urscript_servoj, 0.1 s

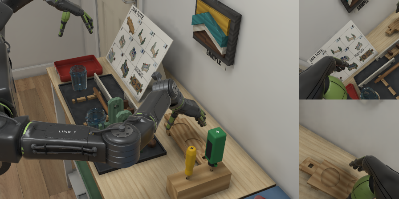R joints 88 26 -92 77 -116 58 -121, 634 -70 97, -2 15 -99, 100 7 -1, 96, tips 15 -12 123, 21 106 124, 4 106 125, -13 107 122, -28 104 102. L joints 5 89 35 127 91 -93 36, 350 367 291, 0 0 -100, -100 0 0, 96, tips 15 12 123, 21 -106 124, 4 -106 125, -13 -107 122, -28 -104 102. Torso joints 380. Base. Camera 167 -993 916, 28 77 -57, 94 -33 2
servoj([1.5321, 0.4483, -1.6027, 1.3442, -2.0313, 1.0061, -2.1198]) # right
rq_move(0) # right
set_thumb([0.015, -0.012, 0.123]) # right
set_index([0.021, 0.106, 0.124]) # right
set_middle([0.004, 0.106, 0.125]) # right
set_ring([-0.013, 0.107, 0.122]) # right
set_little([-0.028, 0.104, 0.102]) # right
servoj([0.0875, 1.5458, 0.6189, 2.2129, 1.5904, -1.6318, 0.6288]) # left
rq_move(0) # left
set_thumb([0.015, 0.012, 0.123]) # left
set_index([0.021, -0.106, 0.124]) # left
set_middle([0.004, -0.106, 0.125]) # left
set_ring([-0.013, -0.107, 0.122]) # left
set_little([-0.028, -0.104, 0.102]) # left
set_torso([0.380])
set_base([0.000, 0.000, 0.0000])

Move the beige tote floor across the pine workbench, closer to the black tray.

servoj([1.4875, 0.4334, -1.6055, 1.2639, -2.0340, 0.9322, -2.1660]) # right
servoj([0.0882, 1.5443, 0.6197, 2.2131, 1.5907, -1.6336, 0.6285]) # left
set_base([0.000, 0.000, 0.0002])
